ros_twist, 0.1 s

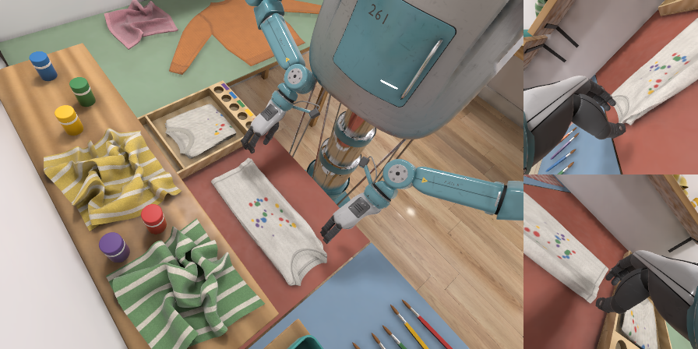R 272 -161 99, 11 -2 -99, 98 -14 11, 40, tips 15 19 124, 21 74 125, 4 74 125. L 317 160 98, 11 -1 -99, -99 13 -11, 40, tips 15 -19 124, 21 -74 126, 4 -74 125. Base. Camera 732 179 866, -44 -29 -85, -69 71 11

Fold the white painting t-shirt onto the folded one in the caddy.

right_twist: {linear: {x: -0.008, y: 0.000, z: 0.009}, angular: {x: 0.00, y: 0.00, z: 0.00}}
right_gripper: {position: 0.041}
right_thumb: {thumb_x: 0.000, thumb_y: 0.000, thumb_z: 0.000}
right_index: {index_x: 0.000, index_y: 0.000, index_z: 0.000}
right_middle: {middle_x: 0.000, middle_y: 0.000, middle_z: 0.000}
left_twist: {linear: {x: -0.002, y: -0.005, z: 0.010}, angular: {x: 0.00, y: 0.00, z: 0.00}}
left_gripper: {position: 0.041}
left_thumb: {thumb_x: 0.000, thumb_y: 0.000, thumb_z: 0.000}
left_index: {index_x: 0.000, index_y: 0.000, index_z: 0.000}
left_middle: {middle_x: 0.000, middle_y: 0.000, middle_z: 0.000}
cmd_vel: {linear: {x: 0.000, y: 0.000}, angular: {z: 0.00}}
